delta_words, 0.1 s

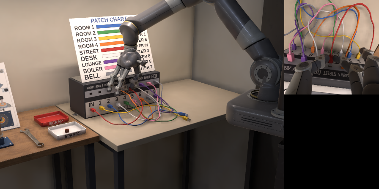R -62 471 1665, -4 100 8, -75 2 -66, 8, tips 0 -19 175, 30 95 176, 0 13 177, -30 95 176. Base. Camera 604, 0 29 96, 100 0 0

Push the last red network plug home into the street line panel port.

R left 2 up 1 away 2 tipaway 0 close 8t500524489i500501499m500464479r500501500 B500500500
